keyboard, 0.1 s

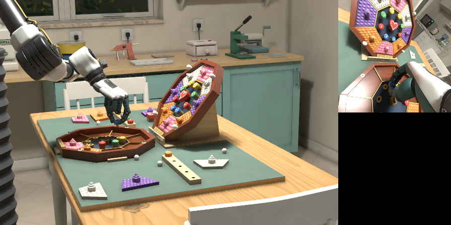R -178 454 1794, 0 100 -1, 94 0 -35, 15, tips 15 30 124, 24 60 125, 6 60 125, -10 43 56, -22 42 51. Base. Camera 1331, 0 24 97, 100 2 0

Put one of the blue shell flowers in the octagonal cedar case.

> s2 x14 B -1 0 0.0
